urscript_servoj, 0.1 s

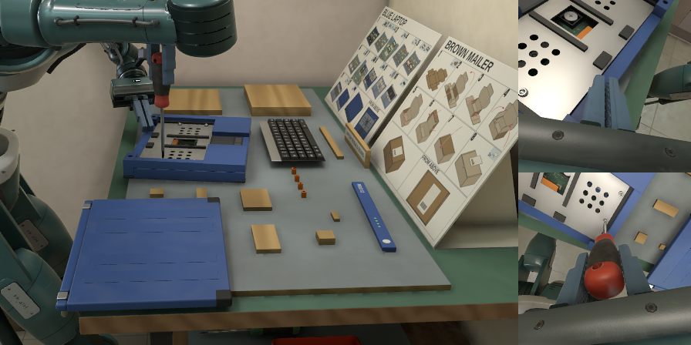R joints 92 34 -75 131 -79 100 -109, 294 -90 206, 1 1 -100, 46 -89 0, 33. L joints 64 75 -106 135 -85 16 -47, 283 107 49, 14 -82 -56, -99 -16 0, 3. Torso joints 405. Base. Camera 151 -1304 506, 25 90 -37, 97 -25 3
servoj([1.6050, 0.5878, -1.3147, 2.2896, -1.3739, 1.7507, -1.8959]) # right
rq_move(179) # right
servoj([1.1206, 1.3075, -1.8484, 2.3475, -1.4774, 0.2783, -0.8240]) # left
rq_move(248) # left
set_torso([0.405])
set_base([0.000, 0.000, 0.0000])

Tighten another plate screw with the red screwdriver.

servoj([1.6037, 0.5835, -1.3145, 2.2871, -1.3748, 1.7522, -1.9103]) # right
rq_move(213) # right
servoj([1.1216, 1.3017, -1.8548, 2.3370, -1.4956, 0.2882, -0.8049]) # left
rq_move(240) # left
